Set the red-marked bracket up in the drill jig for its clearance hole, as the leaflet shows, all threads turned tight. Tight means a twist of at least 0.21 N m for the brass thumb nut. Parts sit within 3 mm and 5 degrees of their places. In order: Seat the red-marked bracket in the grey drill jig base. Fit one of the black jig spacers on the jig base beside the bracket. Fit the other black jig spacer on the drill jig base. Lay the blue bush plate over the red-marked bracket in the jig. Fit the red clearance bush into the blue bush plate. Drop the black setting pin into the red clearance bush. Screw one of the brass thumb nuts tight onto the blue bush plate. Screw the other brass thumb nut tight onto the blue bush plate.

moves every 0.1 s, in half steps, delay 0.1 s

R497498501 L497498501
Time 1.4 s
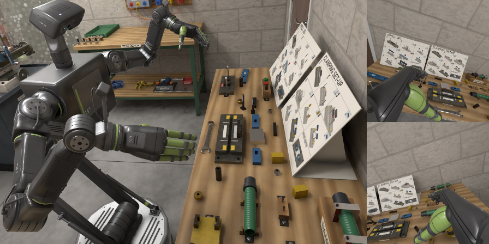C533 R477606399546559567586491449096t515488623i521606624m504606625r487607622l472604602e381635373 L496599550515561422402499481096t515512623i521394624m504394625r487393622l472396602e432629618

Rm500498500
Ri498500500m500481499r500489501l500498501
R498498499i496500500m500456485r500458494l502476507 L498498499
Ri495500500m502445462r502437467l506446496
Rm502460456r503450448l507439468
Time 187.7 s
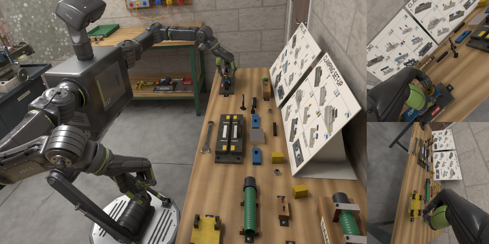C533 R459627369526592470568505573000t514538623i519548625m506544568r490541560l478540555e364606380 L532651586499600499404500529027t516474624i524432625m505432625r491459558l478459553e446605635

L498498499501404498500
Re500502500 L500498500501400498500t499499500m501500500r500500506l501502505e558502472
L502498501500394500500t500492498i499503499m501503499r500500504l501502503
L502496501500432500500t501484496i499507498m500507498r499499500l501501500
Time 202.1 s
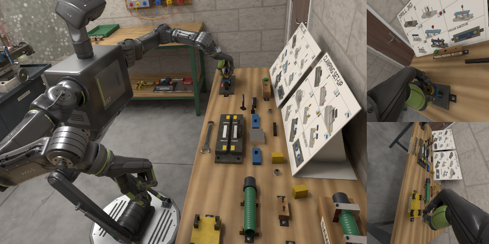C533 R459627369526592470568505573000t514537623i519548625m506544568r490541560l478540555e365607380 L532652585500600500404500471022t516470623i524434625m506433624r490460561l479461555e451605633

L501498503498594499500t501481494i499510497l500500498
L500498500498586499500t500480493m499509497r500499497l500500498
L501498498498582499500l500499498
L501498498498582499500
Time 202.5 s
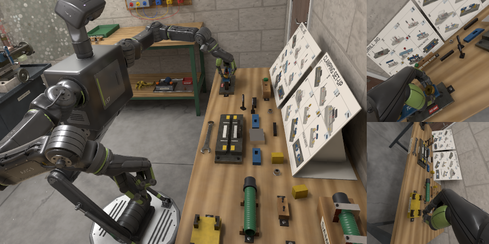C533 R459627369526592469568505573000t514537623i519548625m506544568r490541560l478540555e365607380 L532652586500600500404500530022t516470624i524434625m506433624r491460559l479461553e446603635

L501498498500582500500r499499499
L501498498500584500500t501489497i499505499m500505499
L501498498500592500500t500499500i500501500m500501500r500500501l500501500
L501498498497574501500t500502500i500498500m500498500r501501501
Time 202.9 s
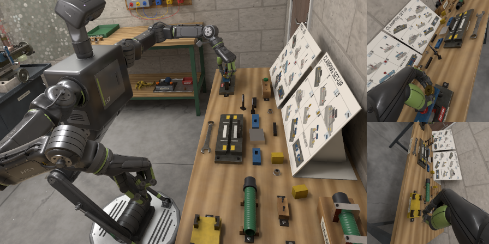C533 R459627369526592469568505573000t514537623i519548625m506544568r490541560l478540555e365607380 L532652586499600500439500579022t516471624i524434625m505434624r490458557l479460552e450605633

L499498497499500502500
L498500499502434501500
L494498501503412499500i500501500m500501500
L496498500501416498500t500497499i500501500m500501500
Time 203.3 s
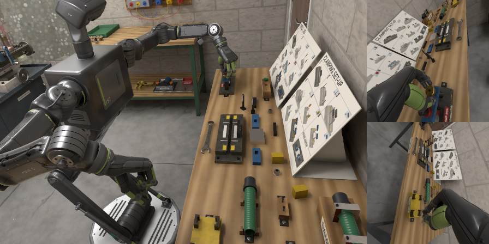C533 R459627369526592469568505573000t514537623i519548625m506544568r490541560l478540555e365607380 L533652586499600500444500583027t516475624i524433625m505432624r491459558l478461552e452605633

L498498499500420500500
L498500499500420500500
L500500500500418500500
L500498500500414500500t501498500
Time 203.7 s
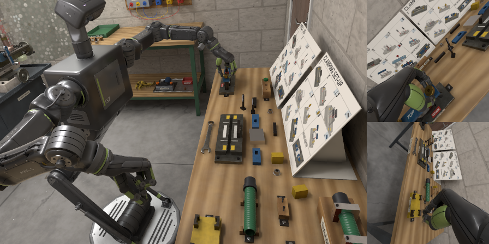C533 R459627369526592469568505573000t514537623i519548625m506544568r490541560l478540555e365607380 L532652585500600499404500528026t515473623i524433625m505432625r491459558l478461552e446603635

L499498502501410498500
L499498502501402498500t500501500i499499500m501500500r499500508l500500508e555512473
Re500500500 L500498500500396500500t500492498i499504499m501504499r499500506l500500506
L500498500500426500500t501484495i498508498m500508497r499499502l500499502e558510468
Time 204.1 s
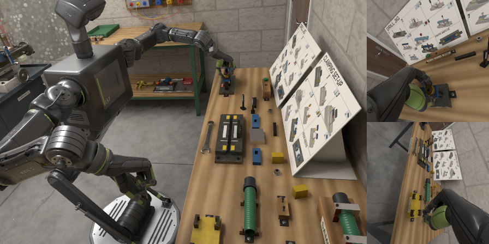C533 R459627369526592469568505573000t514537623i519548625m506544568r490541560l478540555e365606380 L532652585501600499408500461026t516473623i524432625m506432625r490460562l479461556e457606630

L500500500502506501500t502480495i499510498m500510497r500500497l501499497
L499498502502576501500t503483495i499508498m500508497r500500497
L498498503500600500500t503482495r500500497l501499498
L498500503497596501500t502484496m500507498r500500497l500499498
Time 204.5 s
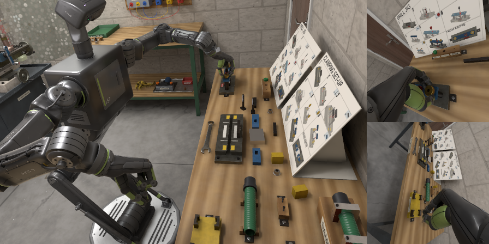C533 R459627369526592470568505573000t514537623i519548625m506544568r490541560l478540555e365607380 L532652585500600500406500466022t515471623i524435625m506434624r490459561l479460555e454605632

L499500502497590501500t501483495i499509498r500499497l500500498
L500500500498584499500t500482494m500509497r500499497l500500498
L501498498498582499500l500499498
L501498498500580500500r500499498
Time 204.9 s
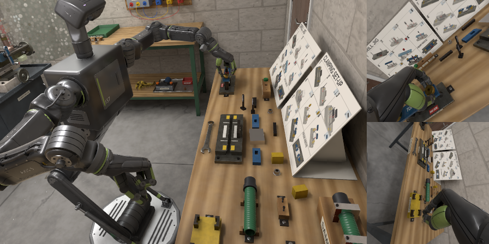C533 R459627369526592469568505573000t514537623i519548625m506544568r490541560l478540555e365607380 L532652586500600499405500532022t516470624i524434625m506434625r490459558l479459553e446603635

L501500498500582500500t501483494m500508497
L501500498500586500500t500491498i499504499m500504499r500499500
L499498497500594500500t500499500i500499500m500499500r500501501l500501501
L499498497497562501500t500501500i500497500m500497500
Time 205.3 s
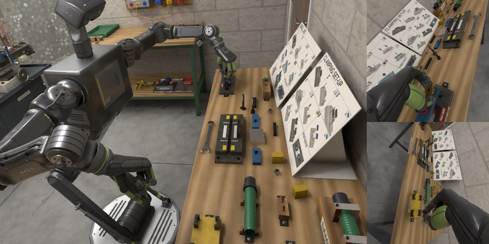C533 R459627369526592469568505573000t514537623i519548625m506544568r490541560l478540555e365607380 L533652586499600500441500581022t516471624i524435625m506434624r490458556l478458551e451605633

L498500499499486502500i500498500
L497500501502426501500m500499500
L494498501501412498500
L496496500501416498500
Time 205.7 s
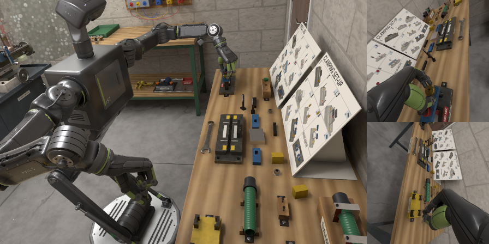C533 R459627369526592469568505573000t514537623i519548625m506544568r490541560l478540555e365607380 L533652586499600500441500581027t516474624i524432625m506432624r490459557l478459552e451605633

L498498499501420498500
L499498497500420500500
L498498499500420500500
L500500500500414500500
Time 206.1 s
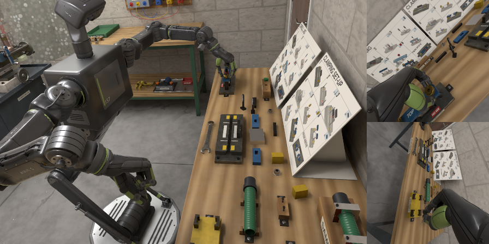C533 R459627369526592469568505573000t514537623i519548625m506544568r490541560l478540555e365607380 L532652586500600499405500533026t516473624i524432625m506432625r490459557l478459552e446603635

L502498501500406500500m500501500
Re501500498 L502498501501400498500t499498500i499501500r500501509l501502507e559514471
L500498500501396498500t500490498i499505499m500505499r500501507l501501506
L500496500t501481495i499509498m500508497r499499502l501500502
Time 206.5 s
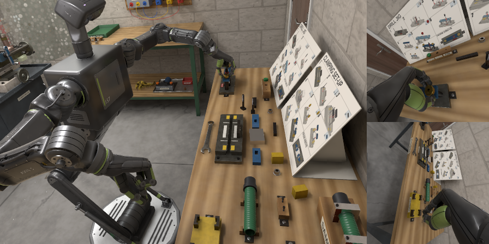C533 R459627369526591469568505573000t514537623i519548625m506544568r490541560l478540555e365607380 L532652585500600499406500466026t516473624i524432625m506432625r490459559l478460554e453605632

L499500502502526501500t503480494i499510498m500509497r500500497l501499498
L498500503501584503500t504479494i499510498m500510497r500500497
L498498503499600502500t504479493r500500497l500500498
L501498503497596501500t502480493i498510497l500500498
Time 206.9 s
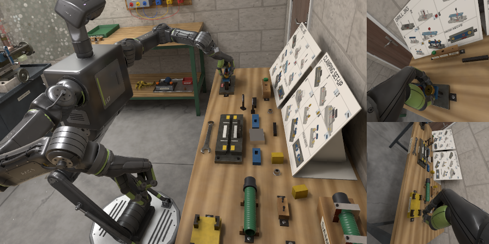C533 R459627369526592470568505573000t514537623i519548625m506544568r490541560l478540555e365607380 L532652585500600500402500478021t516470624i524434625m506434625r490460561l479460555e450604633

L500500500498590499500r500499497l500500498
L501498498498584499500i498511497l500499498
L501498498498582499500
L501498498498580499500r499499498l500499498
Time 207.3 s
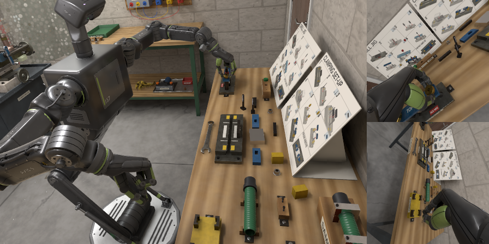C533 R459627369526592469568505573000t514537623i519548625m506544568r490541560l478540555e365607380 L532652586500600499407500536021t516470624i524434625m506434625r490459558l479460553e446603635

L500498500500582500500t501482494i499508497m500507497
L499498497500588500500t500492498i499503499m500503499r500499500l501500500
L499498497500594500500t500501500i500499500m500499500r501501501l500501501
L499498497498548499500t500502500i500497500m500497500
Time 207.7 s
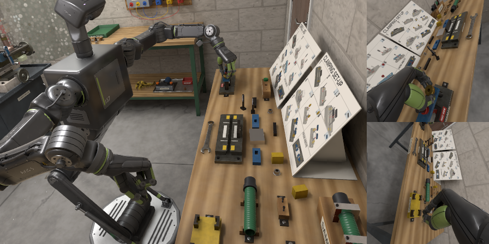C533 R459627369526592469568505573000t514537623i519548625m506544568r490541560l478540555e365607380 L533652586499600500444500583022t517471624i524434625m506434625r490458556l478459551e452605633

L498498499500470500500
L496498500502420501500m500499500
L496498500500414500500
L496498500500418500500
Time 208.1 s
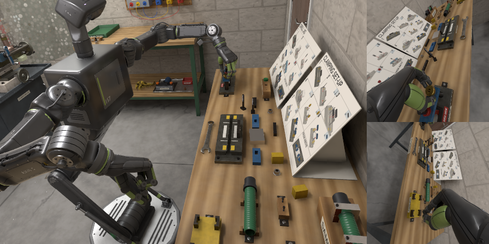C533 R459627369526592469568505573000t514537623i519548625m506544568r490541560l478540555e365607380 L533652586499600500438500579028t516475624i524431625m506432625r491459557l478460552e451604633

L498498499500420500500e480498509
Re501500498 L500498500500420500500
L500498500500418500500
L500498500501412498500
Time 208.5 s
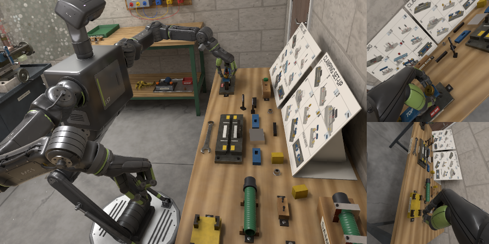C533 R459627369526592470568505573000t514537623i519548625m506544568r490541560l478540555e365608380 L532652586499600499405500530027t516474624i524431625m506432625r491459557l478460552e446603635

L499500502501406498500t499499500i500501500m500499500r499500505l501501504
Re501500498 L500498500501400498500t499498500i500504500r499501509l501501507e562514468
L500498500502398501500
L500496500502456501500t500497500i500501500m500502500r500500504
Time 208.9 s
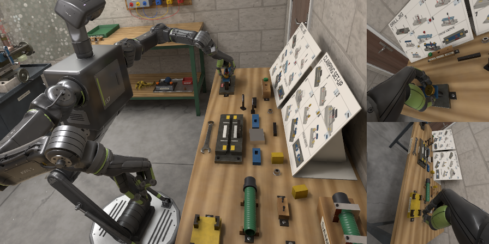C533 R459627369526591469568505573000t514537623i519548625m506544568r490541560l478540555e365607380 L532652585501600499407500462026t516473624i524432625m506431625r490460562l479461556e454606631

L499502502502542501500t501487497i499503499m500506499r500499498l500500499
L497500505499590502500t502480494i499507498m500509497r500500497l500500497
L496498507499598502500t501479493i499508498m500509497r500500497
L500498504498594499500t500479493i499510497m500511496r500500497l501499498e456490522
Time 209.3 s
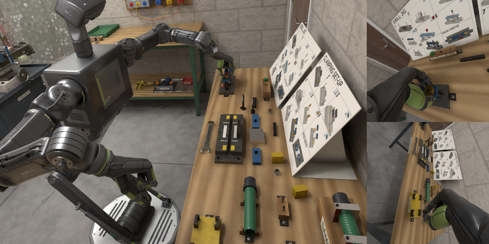C533 R459627369526592470568505573000t514537623i519548625m506544568r490541560l478540555e365607380 L532652585500600499404500473022t517470624i524434625m506432625r490460564l479461557e452605632

Re504504498 L501498503498588499500t499481493r500500497l501499498
Ri499501500 L502498501498584499500r500500497l501499498
L503498502497580501500t498480493r500500497l500500498
L502498501497580501500
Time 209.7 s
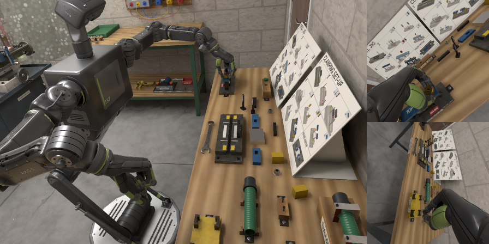C533 R459627369526592469568505573000t514537623i519548625m506544568r490541560l478540555e365607380 L532652586500600500408500538021t518470624i524435625m506433625r490460561l479460555e446603635

L502498501498582499500t499484495i499507498m500507497l500500499
L502498501498590499500t500495499i500502500m500503500r500500501
Re501500498 L503496499497594501500t500501500i500499500m500499500l500500501e561510467
Ri500502500 L501496498497566501500t500502500i500498500m500498500
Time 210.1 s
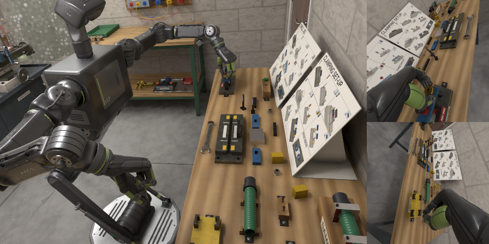C533 R459627369526592469568505573000t514537623i518548625m506544568r490541560l478540555e365607380 L532652586500600500447500585022t518471624i524435625m506433625r490460559l479460553e452605632

Ri500502500
L498500499500506500500m500501500
Ri500502500 Li500501500m500501500
Ri500502500 Lt499498500i500501500
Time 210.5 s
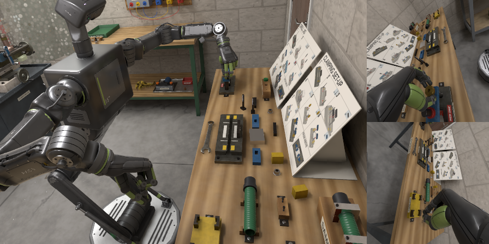C533 R459627369526592469568505573000t514537623i518548625m506544568r490541560l478540555e365607380 L533652586499600499475500597027t518474624i524433625m506431625r490460560l478460554e458606629

Ri500502500 L498498499500496500500t499498499
Ri500502500 L500498500502466501500
Ri500502500 L499500502502428501500t500497499
Ri500502500 L497498501500410500500
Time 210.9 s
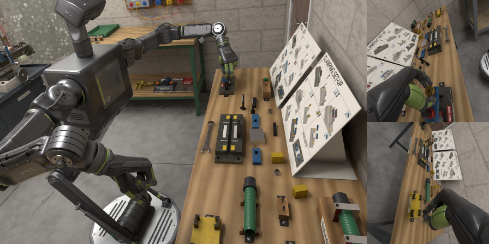C533 R459627369526592469568505573000t514537623i518548625m506544568r490541560l478540555e365607380 L533652586499600500465500594026t517474624i524434625m506432625r490460560l478460554e456605630

Ri500502500 L496496500499412497500
Ri500502500 L497496498499418497500t501496500
Ri500502500 L498498499500418500500
Ri500502500 L500498500500418500500
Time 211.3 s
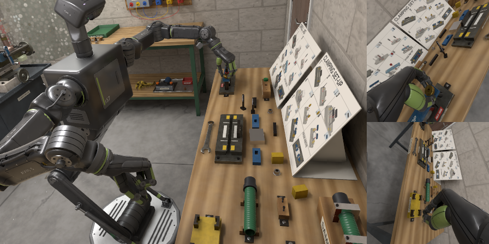C533 R459627369526592469568505573000t514537623i518548625m506544568r490541560l478540555e365607380 L532652586500600500416500554025t517473624i525433625m506432625r490460560l478460554e446603635

Ri500502500 L502498501500416500500
Ri500502500 L502498501500410500500t501498499
Ri500502500 L500498500500406500500t499498500i499500500r500500506l501501505
Ri500502500 L500498500501398498500t499490498i498504499m500504499r500500504l501501504
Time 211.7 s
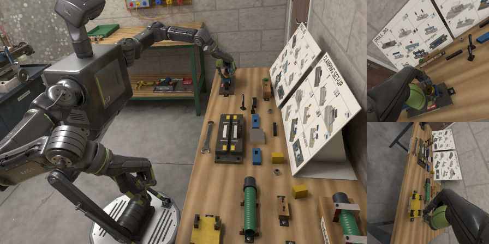C533 R459627369526592469568505573000t514537623i518548625m506544568r490541560l478540555e365607380 L532652585500600499401500486025t517472624i525433625m506431625r490460560l478460554e451604633

Ri500502500 L501498503503404499500t500483495i498509498m500509497r500499500l500500501e572516460
Ri500502500e497498498 L502500501502472501500t502479493i498511497m500510496r500500497l500500497
Ri500502500 L501500503502556501500m500509497r500500497
Ri500502500 L498498503499594502500t504478493m500509497r500500497l501499498
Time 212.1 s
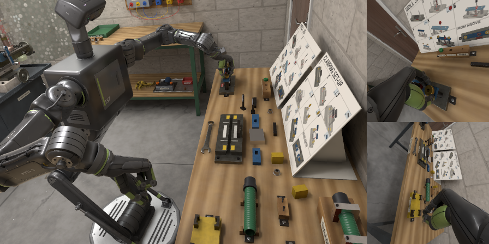C533 R459627369526592470568505573000t514537623i519548625m506544568r490541560l478540555e365607380 L533652585500600500413500450022t515471624i523435625m506434624r490460562l479461556e455606631

Ri500502500 L498498503497598501500l501499498
Ri500502500 L501500503497594501500t502479493i499511497r500499497l500499498
L502498501498588499500
L500498500498584499500r500499498l500499498
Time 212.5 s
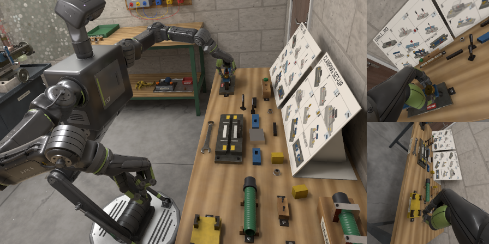C533 R459627369526592469568505573000t514537623i519548625m506544568r490541560l478540555e365607380 L532652586499600500401499511021t517470624i523434625m506434624r490459559l479460553e447604635

L501498498498580499500
L501498498498582499500t500482494i499510498m500507498r499499498
L501498498498584499500t500487496i499506498m500505498r500499499
L499498497500592500500t500497499i500501499m500501499r500500501
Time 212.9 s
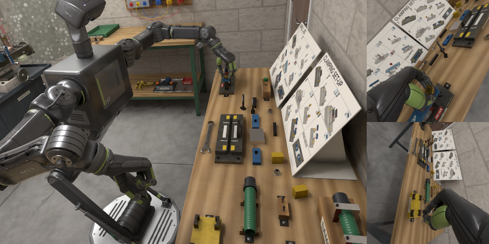C533 R459627369526592469568505573000t514537623i519548625m506544568r490541560l478540555e365607380 L532652586499600499425500566021t517470624i524434625m506434624r490458557l479459552e448604634

L499498497500584500500t500501500i500498500m500498500l500500501
L499498497500518500500t500501500i500498500m500498500
L498498499500444500500
L496498500500414500500i499500500m500501500
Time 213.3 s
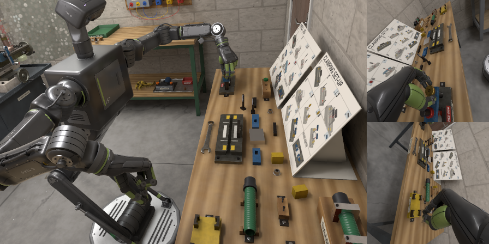C533 R459627369526592469568505573000t514537623i519548625m506544568r490541560l478540555e365607380 L533652586499600500461500592027t518474624i524433625m506432624r490458558l478459552e455606631

L494498498500416500500i500501500m500501500
L497498498500418500500
L500500500500418500500
L500500500502420501500
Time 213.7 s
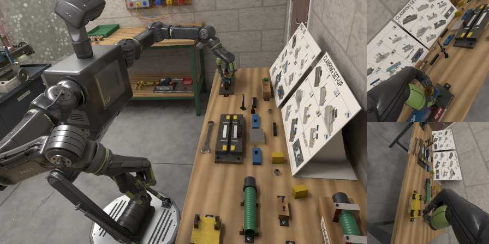C533 R459627369526592469568505573000t514537623i519548625m506544568r490541560l478540555e365607380 L532652586500600499414500551026t517473624i524433625m506432625r490458558l478459552e446603635

L500498500502416501500t501498499
L500498500501410498500
L499498502501404498500t499501500m501499500r500501508l501502507e549512479
L500498500501398498500t499492499i499503500m501503500r500501507l501502506
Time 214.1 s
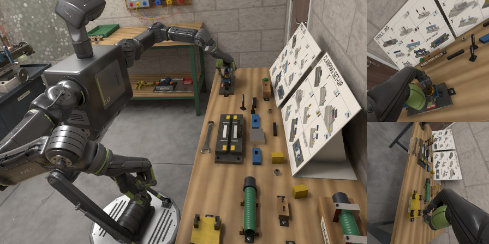C533 R459627369526592469568505573000t514537623i519548625m506544568r490541560l478540555e365607380 L532652585500600499400500491026t517473624i524433625m506432625r490458558l478459552e449604634

L500498500501412498500t500484496i499507499m500507498r500500503l500501502e566510463
L500500500500490500500t501479493i498510497m499510496r500500497l500500498
L501500503501568503500t503480493
L498498503499598502500t503479493i499509497m500510496r500500497l501499498
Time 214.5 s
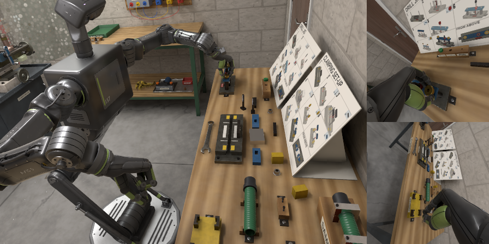C533 R459627369526592470568505573000t514537623i519548625m506544568r490541560l478540555e365606380 L533652585500600499411500454022t515471624i523435625m505433624r490459562l479460556e455605631

L498498503498598499500m501509497r499500497l501499498
L501498503498592499500i499510497l500499498
L502498501498586499500r500499497l500500498
L500498500498582499500
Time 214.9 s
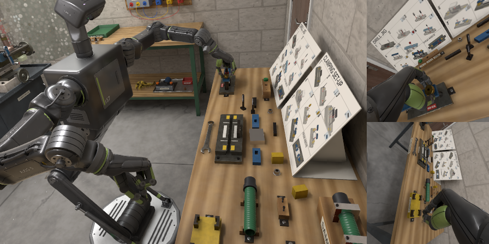C533 R459627369526591469568505573000t514537623i519548625m506544568r490541560l478540555e365606380 L532652586499600500401499514021t516470624i524434625m506433624r490459559l479459554e447603635

L500498500498582499500r500499498l500499498
L501498498498580499500
L501498498498584499500t500488497i499505499m500505499
L501498498500592500500t500499500i500501500m500501500r500500501l500501501
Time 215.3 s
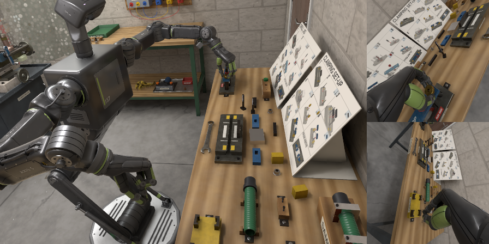C533 R459627369526592469568505573000t514537623i519548625m506544568r490541560l478540555e365606380 L532652586500600500432500573021t517470624i524434625m506433624r490458557l478459551e450604633

L499498497500574500500t500502500i500498500m500498500l500501501
L499498497500502500500
L498498499500436500500
L494498501500414500500i500501500m500501500
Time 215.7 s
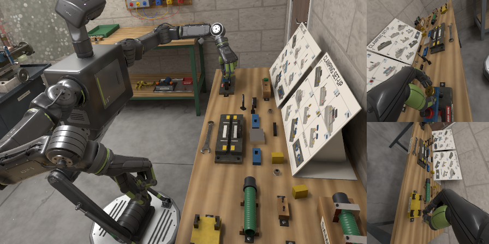C533 R459627369526592469568505573000t514537623i519548625m506544568r490541560l478540555e365606380 L533652586499600500458500591027t517475624i524433625m506432624r490458558l478459552e455606631

L496498500500416500500t500497499i500501500m500501500
L498498499500418500500
L500500500500418500500
L500498500500418500500
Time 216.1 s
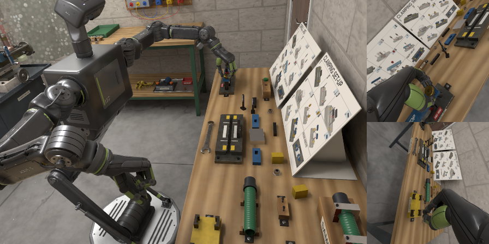C533 R459627369526592469568505573000t514537623i519548625m506544568r490541560l478540555e365606380 L532652586499600499413500549026t516473624i524433625m506432625r490458558l478459552e446603635

L500498500501414498500m500501500
L500498500501408498500t501498500
L499498502500404500500t499501500i499499500m500501500r500501508l501502507
L499498502502396501500t500492499i499503500m500504499r500501507l501501506
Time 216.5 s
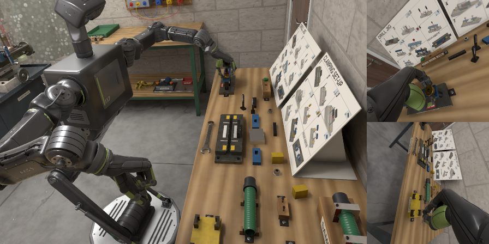C533 R459627369526592469568505573000t514537623i519548625m506544568r490541560l478540555e365606380 L532652585500600499401500488026t516473623i524433625m506432625r490458558l478459552e449604634

L500498500503424499500t501484496i499508498m500508497r500500502l501500502
Rt501502499e501500498 L500498500500508500500t502480494i499510497m499510496r500500497l501499497e496488502
L499500502499576502500r500500497e447476535
L498498503499598502500t503480493i498509498m500509497r500500497l500500498
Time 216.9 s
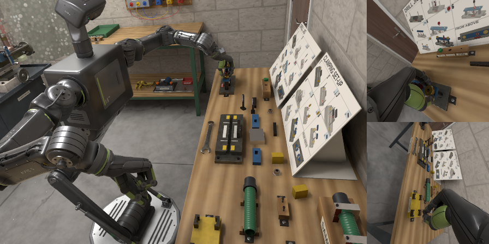C533 R459627369526592470568505573000t514537623i519548625m506544568r490541560l478540555e365606380 L533652585501600500414500449022t515471623i524435624m506434624r490459562l479460556e457607629

L498498503500598500500t502480494r500500497l500500498
L500498500498590499500t501481494l500500498
Rt501503500 L500498500497586501500r500499497l500499498
Ri500502500 L500498500497582501500
